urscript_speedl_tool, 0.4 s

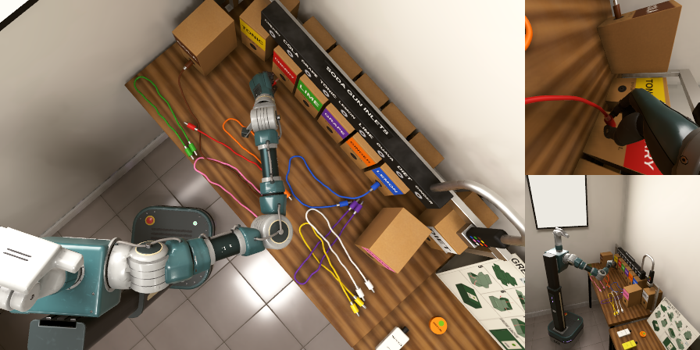R 39 1273 411, 51 76 41, -63 0 78, 4, tips 15 34 124, 16 60 126, 6 45 62, -10 43 56, -22 42 51. Base. Camera 1338, 1 100 9, 100 -1 0

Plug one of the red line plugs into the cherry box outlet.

speedl(in_tool([-0.020, -0.002, 0.043, 0.00, 0.06, 0.01]), a=5)
rq_move(255)
set_thumb([0.000, 0.000, 0.000])
set_index([0.000, 0.000, 0.000])
set_middle([0.000, 0.000, 0.000])
set_ring([0.000, 0.000, 0.000])
set_little([0.000, 0.000, 0.000])
set_base([0.000, 0.000, 0.000])
